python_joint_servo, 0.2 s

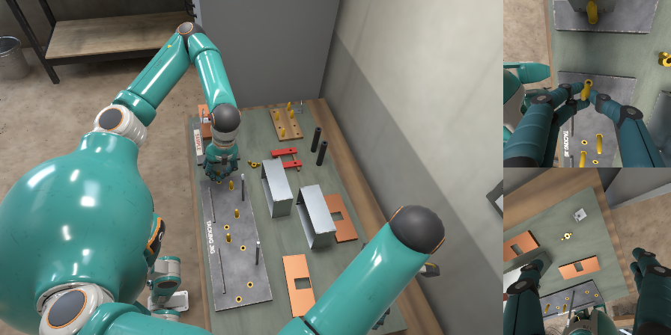R joints 127 56 -75 62 -78 105 -37, 613 -206 198, 0 0 -100, -27 -96 0, 126, tips 0 -75 146, 12 74 147, -12 74 147. L joints 126 83 -87 137 -67 82 84, 327 192 67, -13 1 -99, 99 9 -13, 0, tips 0 9 145, 12 -12 147, -12 -3 144. Torso joints 388. Base. Camera 350 -397 854, 8 61 -79, 99 -11 1
right.servo_j([2.223, 0.977, -1.316, 1.091, -1.357, 1.839, -0.650])
right.gripper.move(0.126)
right.move_thumb(0.000, -0.075, 0.146)
right.move_index(0.012, 0.074, 0.147)
right.move_middle(-0.012, 0.074, 0.147)
left.servo_j([2.192, 1.446, -1.519, 2.399, -1.177, 1.430, 1.465])
left.gripper.move(0.000)
left.move_thumb(0.000, 0.009, 0.145)
left.move_index(0.012, -0.012, 0.147)
left.move_middle(-0.012, -0.003, 0.144)
torso.move(0.388)
base.move(0.000, 0.000, 0.000)

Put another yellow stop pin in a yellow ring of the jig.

left.servo_j([2.182, 1.440, -1.524, 2.404, -1.195, 1.421, 1.473])
left.move_thumb(0.000, 0.001, 0.141)
left.move_index(0.012, 0.001, 0.142)
left.move_middle(-0.012, -0.002, 0.143)
